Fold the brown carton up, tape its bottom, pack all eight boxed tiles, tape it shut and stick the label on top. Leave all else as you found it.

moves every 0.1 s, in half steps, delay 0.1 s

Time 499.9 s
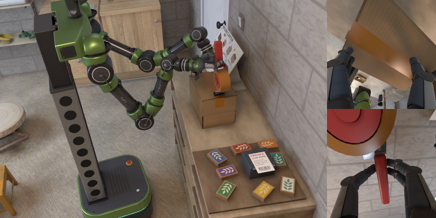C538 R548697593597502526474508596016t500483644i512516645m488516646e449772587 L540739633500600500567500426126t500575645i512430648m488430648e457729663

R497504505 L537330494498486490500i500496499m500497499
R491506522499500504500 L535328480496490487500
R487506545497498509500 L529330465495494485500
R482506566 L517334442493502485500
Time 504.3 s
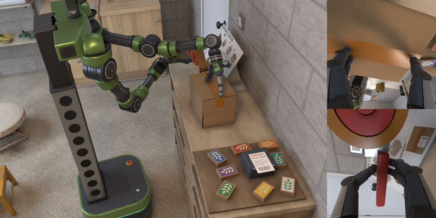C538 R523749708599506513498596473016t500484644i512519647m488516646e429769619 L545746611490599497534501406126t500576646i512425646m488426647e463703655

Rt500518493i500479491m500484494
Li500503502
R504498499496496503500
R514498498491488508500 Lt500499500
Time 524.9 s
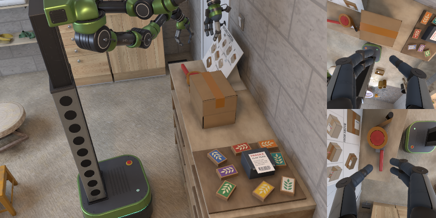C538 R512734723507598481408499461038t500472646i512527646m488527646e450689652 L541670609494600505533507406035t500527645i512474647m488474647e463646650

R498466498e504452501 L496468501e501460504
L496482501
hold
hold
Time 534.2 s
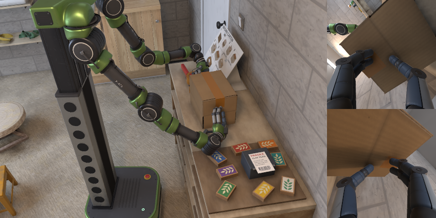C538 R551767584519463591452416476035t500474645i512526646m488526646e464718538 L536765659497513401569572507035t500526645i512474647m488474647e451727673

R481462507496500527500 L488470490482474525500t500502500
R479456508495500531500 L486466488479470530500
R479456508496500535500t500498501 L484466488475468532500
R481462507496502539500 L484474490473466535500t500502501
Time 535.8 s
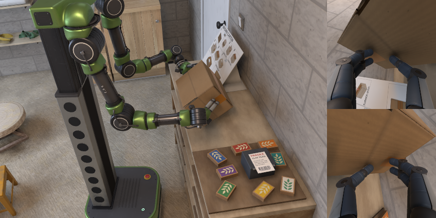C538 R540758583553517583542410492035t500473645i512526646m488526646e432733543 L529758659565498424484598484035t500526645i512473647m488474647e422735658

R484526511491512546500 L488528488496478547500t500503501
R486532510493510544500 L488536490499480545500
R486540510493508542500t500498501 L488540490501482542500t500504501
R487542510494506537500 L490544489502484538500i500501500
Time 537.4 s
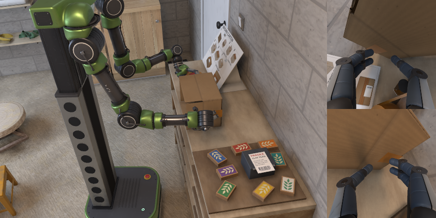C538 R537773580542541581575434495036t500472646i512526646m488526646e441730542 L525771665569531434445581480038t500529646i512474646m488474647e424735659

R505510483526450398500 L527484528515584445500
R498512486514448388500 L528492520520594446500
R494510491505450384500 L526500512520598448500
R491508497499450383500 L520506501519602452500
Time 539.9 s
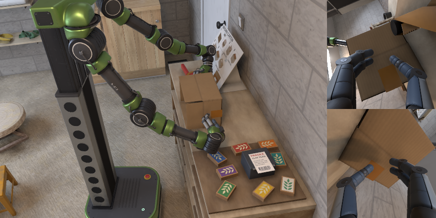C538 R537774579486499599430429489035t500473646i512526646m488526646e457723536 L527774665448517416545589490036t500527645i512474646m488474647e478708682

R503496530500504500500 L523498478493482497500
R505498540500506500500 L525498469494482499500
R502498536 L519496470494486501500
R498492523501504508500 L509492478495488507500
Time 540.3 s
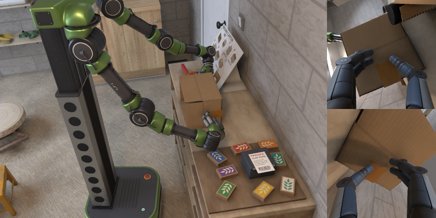C538 R538774584488499599430429491035t500473646i512526646m488526646e456724537 L530774661455515412546588491036t500527645i512474646m488474647e478707682

R495486509500502514500 L498486488496486513500
R493478505502502522500 L492480489495484521500
R491472506501500528500 L488474490494480527500
R489468506502500534500 L486472490493478532500t500502501m500501500
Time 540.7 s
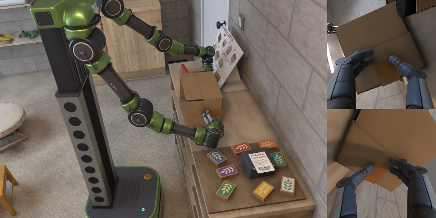C538 R538772585490498600436424493035t500473645i512526646m488526646e453725539 L531772660461509408540591492035t500526645i512474646m488473647e476709681

R489468506502502538500 L484472490492474536500
R489472506505506542500 L482476489492468540500
R489480506507508543500 L482482489495462543500t500503501m500501500
R487486504508512547500t500499501 L480488487498458547500
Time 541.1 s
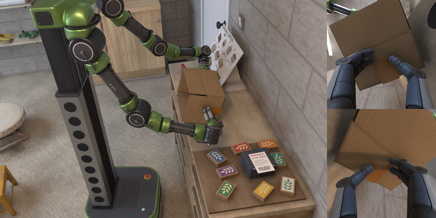C538 R537768584494496600454411494035t500473645i512526646m488526646e451726539 L530768660476499403521598494035t500526645i512474646m488474647e469715680

R485488505508514549500 L478490487498454549500
R485492505508518551500 L478494487498450551500
R485496505508520551500 L478496487499448553500
R485500505507524554500 L478500487499446553500t500502501
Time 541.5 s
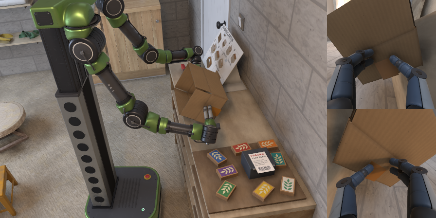C538 R536766584506493600480402494035t500473645i512526646m488526646e448728539 L528766659505496400494600496036t500527645i512474646m488475646e455724676

R485504505505526554500 L478502487499446553500
R483506505503526554500 L480506487499448553500
R485508507503526552500 L480510487499450555500
R485512507499524553500 L482514487503454552500
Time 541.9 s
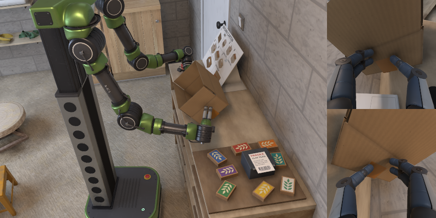C538 R534767583523496597510401494035t500473645i512526646m488526646e441730540 L525767659536503407466594490036t500528646i512474646m488474647e441731669

R485516509498522551500t500499501 L484518486504460552500
R487518508496518549500 L486518486504466550500i500500501
R487520508496516547500 L486520486506470548500
R489524510495512543500 L488526488507474545500
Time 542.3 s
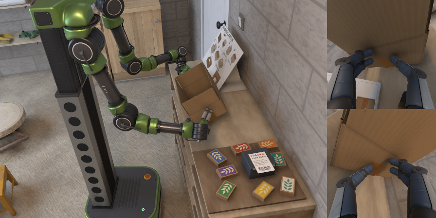C538 R533770583535508593537407494035t500474645i512526646m488526646e436732541 L523770659553519418443580482036t500527645i512474646m488474647e431734664

R491530510495510541500 L490532487507478541500i500500501
R493534509496506537500 L492534487506482537500
R493532509498504535500 L492534487506486536500i500501501
R493530509499502531500 L492532487505488532500
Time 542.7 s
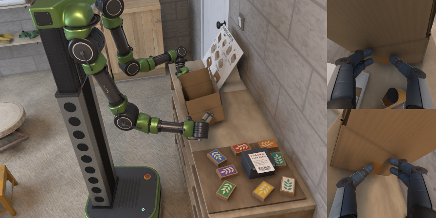C538 R532776583537521591557418495034t500474645i512526646m488526646e437731541 L522775659557536426428565476035t500525645i512471647m488474647e429734661

R493524507498502525500t500497501 L492528489504490526500
R495516505501502516500 L492518491503494516500t500505502i500505500
R498508500t500496501 L494510499t500506502i500505499
R500502488t500496502 L494506513t500508502
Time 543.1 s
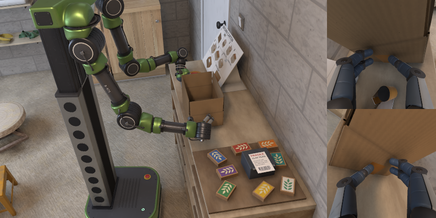C538 R531780583535527590567426496034t500474645i512526646m488526646e440730541 L521779659555545430421556474032t500523645i512474648m488474647e429734661

R504500473500500500500t500492501i500505500m500504500 L492502528500498502500t500510501i500498499m500497500
R511498468493492493500t500485500i500513500m500513500 L491496534499486506500t500515500i500488500m500489500
R521496470481484485500t500485499i500517500m500517500 L491490532496472513500t500517499i500480500m500481500
R536494472467472473500t500490499 L489484534494452523500t500521499i500474500m500475500
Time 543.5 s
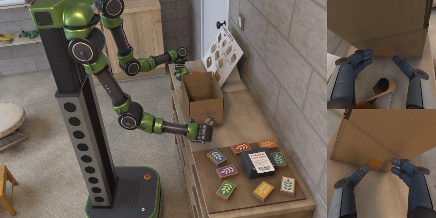C538 R532780579533528590566425499052t500463646i512533646m488532646e442730540 L520780663557547432421553470050t500537646i512470647m488469647e429734662

R547494468456462465500 L486478539493436532500t500519499i500476500m500476500
R559492462443454463500i500503500 L483474543492424540500
R562490457435452462500 L483472543493418544500
R565488453429452465500 L483472543492416548500i500497499
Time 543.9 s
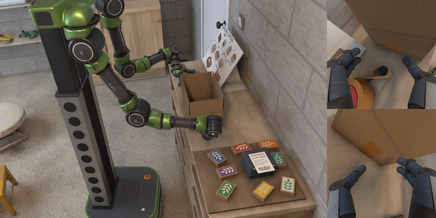C538 R540780573521546586547418532069t500456646i512543646m488543646e451726540 L519777670568557454429537440097t500557646i512444647m488443647e423735658

R568484446425454466500 L486470541492416550500
R571478442422456468500 L489468534488418551500
R573474437420460469500 L494468527486418551500
R576468431418460469500 L499468516476420551500
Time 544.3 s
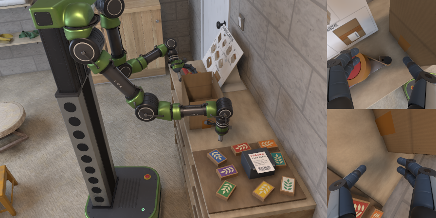C538 R552778563512576564517435574070t500456646i512543646m488543646e461721543 L517772678564575484458516411099t500559645i512442646m488442647e417735655

R575466425418460471500 L503466504468424550500
R568468420423460474500 L504466489455430546500
R562474419430460479500 L504468477444436544500
R547482427441464485500 L503468469436446541500
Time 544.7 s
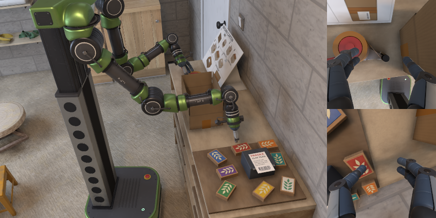C538 R565774550514595527489474596070t500456646i512543646m488543646e468716547 L517767678544589492500491400099t500559645i512442646m488442647e419735656

R533488440456472491500 L501466467433456535500
R516494463473482496500 L499468472442468528500
L498474478453478520500
L498484486471488511500
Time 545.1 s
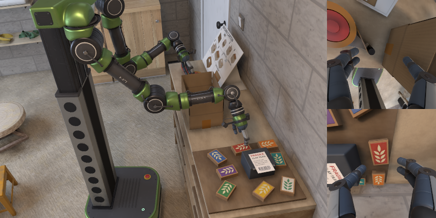C538 R570772540516599506473498596070t500456646i512543646m488543646e470714548 L517762673531590468529460413099t500559645i512442646m488442647e424735659

R498500498
L498496498
hold
L498498498500500500500
hold
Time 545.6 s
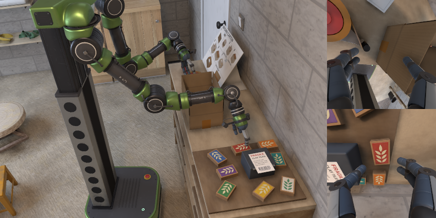C538 R571772540516599505472500596070t500456646i512543646m488543646e470714548 L517761672529588461534453419099t500559645i512442646m488442647e425735660

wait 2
R498500498 L498500500
L500500500
hold
R498498498500500498500
hold
R498498500
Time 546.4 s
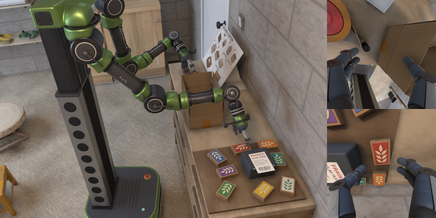C538 R571773540516599505473500596070t500456646i512543646m488543646e470714548 L518761672529588461534453418099t500559645i512442646m488442647e425735660

hold
R498510500t500502500i500498500m500498500
R498530500t500506499i500495500m500495500
R498554500t500502500i500498500m500498500
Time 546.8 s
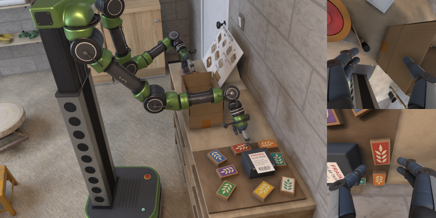C538 R571773540517598505473500596068t500457646i512542646m488542646e470714548 L518761672529588461534453418099t500559645i512442646m488442647e425735660

R498574500t500506500i500495500m500495500
R498576500t500499500i500501500m500501500
R498568498i500501500m500501500
R498546498t500505500i500495500m500495500
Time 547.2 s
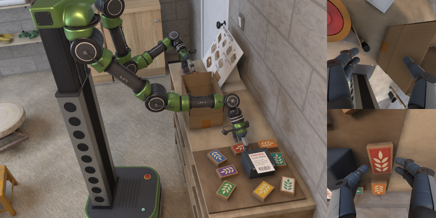C538 R571785540517598505473500596061t500461645i512539646m488539646e472713549 L518761672529588461534453418099t500559645i512442646m488442647e425735660

R498524498t500505500i500495500m500495500
hold
R496500499500502500500t500504500i500495500m500495500
Rt500504500i500497500m500497500
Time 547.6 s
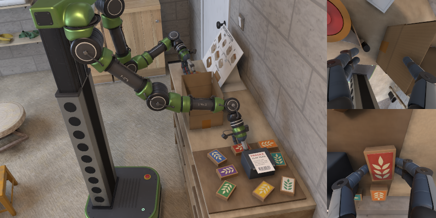C538 R571790540517598505473500596054t500464645i512536646m488536646e473711549 L518761672529588461534453418099t500559645i512442646m488442647e425735660

Rt500512498i500491499m500491499
Rt500519495i500486497m500486497
Rm500487497
R498486500t500517496
R498464500t500514497i500487498m500488498
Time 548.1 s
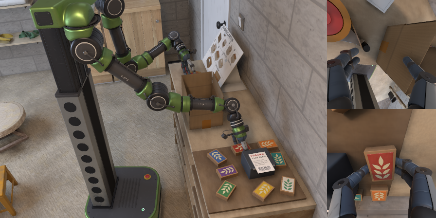C538 R571790540517598505473500596050t500467645i512534646m488534646e473711549 L518761672529588461534453418099t500559645i512442646m488442647e425735660

R499434504500498500500t500513497i500488498
R502404510500494500500m500489498
R506386534500484500500t500512498i500489498
R513384567500470502500
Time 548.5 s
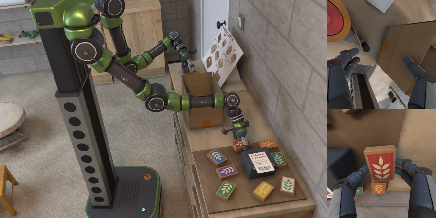C538 R571781541517598505472500596051t500467645i512534646m488534646e471713549 L518761672529588461534453418099t500559645i512442646m488442647e425735660

R516390599500460502500
R518394619500454502500
R509400628500452500500
R501402632500454498500
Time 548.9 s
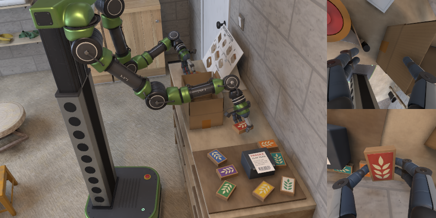C538 R574762555514599508454500589051t500466645i512534646m488534646e472712553 L518761672529588461534453418099t500559645i512442646m488442647e425735660

R490408633499454496500
R480414635501456496500
R468422637501456496500
R458430639501454496500
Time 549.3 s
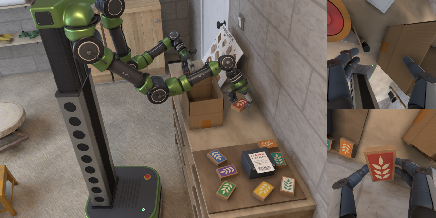C538 R573747578513598511431501573051t500466645i512534646m488534646e472711562 L518761672529588461534453418099t500559645i512442646m488442647e425735660

R446440641501452496500
R436452638502452498500
R423464636502450500500
R412476630502448500500
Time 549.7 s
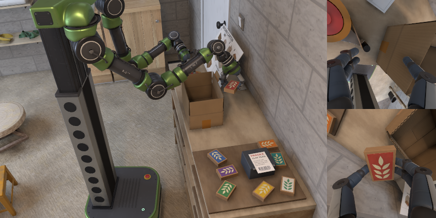C538 R565736602512598515414503551051t500466645i512534646m488534646e468711570 L518761672529588461534453418099t500559645i512442646m488442647e425735660

R401488626500446502500
R392500619500444502500t500512498m500490499
R388508608501444504500
R390518593499444504500
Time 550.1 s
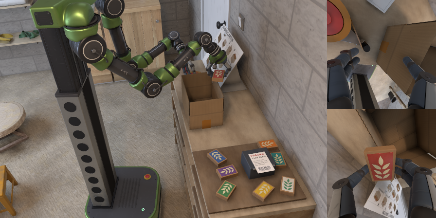C538 R550734624507598518403502523051t500466645i512534646m488534646e461714576 L518761672529588461534453418099t500559645i512442646m488442647e425735660

R403520573499452504500i500490498
R420520554498460502500
R445512533500474502500
R470506517
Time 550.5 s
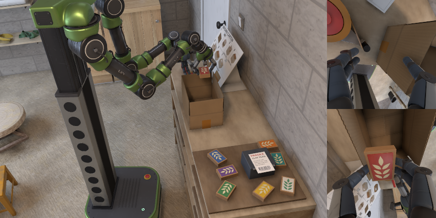C538 R533737638500599517400501493051t500466645i512534646m488534647e454718579 L518761672529588461534453418099t500559645i512442646m488442647e425735660

hold
hold
hold
hold
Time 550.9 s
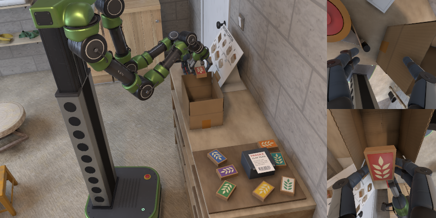C538 R529738641498598517401500487051t500466645i512534646m488534647e452718579 L518761672529588461534453418099t500559645i512442646m488442647e425735660

R504518497
R508540499500502500500
R508578497
R504608497
R499634496
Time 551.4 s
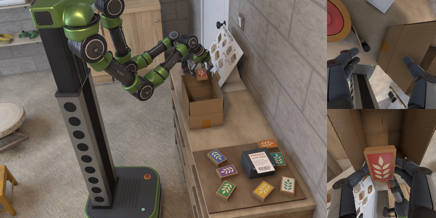C538 R531744641498598517401500488051t500466645i512534646m488534647e451719578 L518761672529588461534453418099t500559645i512442646m488442647e425735660

R498644498
R498648498
R498642498
R498624498
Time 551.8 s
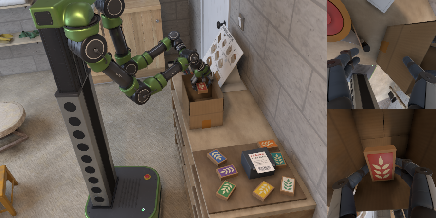C538 R531768641497599517401499488051t500466645i512534646m488534647e448722575 L518761672529588461534453418099t500559645i512442646m488442647e425735660

R497600496
R498574498
R496554499t500508499i500493499m500493499
R496532499t500503500i500498500m500498500
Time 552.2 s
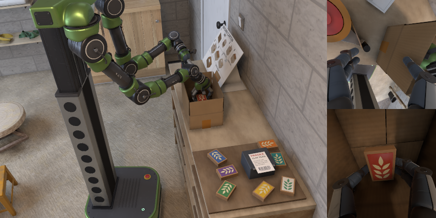C538 R531787641497598517401499488051t500466645i512534646m488534647e448722575 L518761672529588461534453418099t500559645i512442646m488442647e425735660

Rt500499500i500501500m500501500
Rt500498500i500502500m500502500
Rt500497500i500503500m500503500
hold
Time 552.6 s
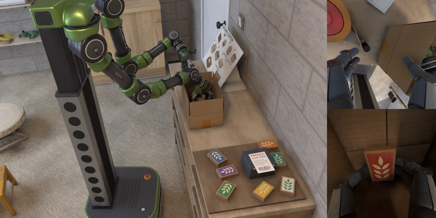C538 R531791641498598517401500488056t500463645i512536647m488536647e448722575 L518761672529588461534453418099t500559645i512442646m488442647e425735660

Rm500502500
Rt500499500
R500494498t500496500i500503500m500504500
R500474498t500495500i500504500m500504500
R500448498i500504500m500504500
R498412498
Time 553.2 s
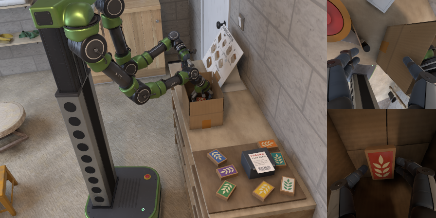C538 R531789641498598517401500488064t500459645i512540647m488540647e448722575 L518761672529588461534453418099t500559645i512442646m488442647e425735660

R498380498
R498354498
R498338498
R497332496
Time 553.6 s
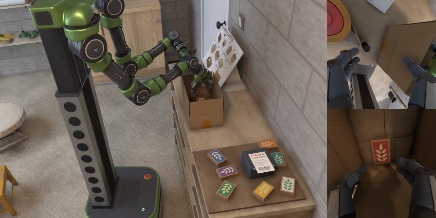C538 R531769641498598518401500488067t500457645i512542647m488542647e447722574 L518761672529588461534453418099t500559645i512442646m488442647e425735660

R502334489t500496500i500504500m500504500
R518360459494508501500t500487500i500512500m500512500
R540392421488520502500t500485500i500515500m500514500
R556434383482530503500
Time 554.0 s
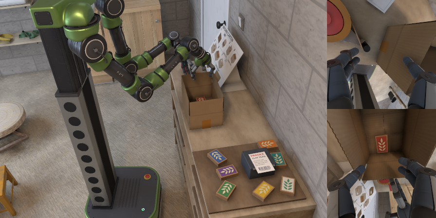C538 R533743637499599516400500491081t500450646i512548647m488548647e451720577 L518761672529588461534453419099t500559645i512442646m488442647e425735660

R562464360480536503500
R560484346480540501500i500502500
R553492341480544501500
R544498339480548501500m500501500
